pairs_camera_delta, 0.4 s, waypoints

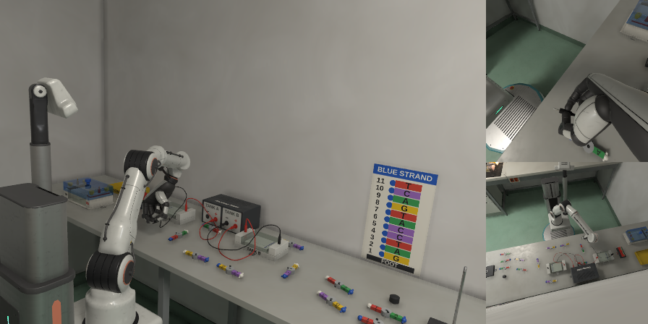R -380 269 1657, 14 92 -37, -87 30 39, 0, tips 25 52 154, 26 78 157, 9 64 89, -14 61 80, -31 59 72. Base. Camera 720, 7 -98 -21

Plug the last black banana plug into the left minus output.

position x=-9 y=-28 z=+6 rotation rx=-1.8 ry=+15.4 rz=-7.5 thumb thumb_x=+1 thumb_y=+13 thumb_z=-5 index index_x=+2 index_y=-12 index_z=-6 middle middle_x=+0 middle_y=+0 middle_z=-1 ring ring_x=+0 ring_y=+0 ring_z=+0 little little_x=+1 little_y=+0 little_z=+0 | base forward=+0 left=+0 turn_left=+0.0
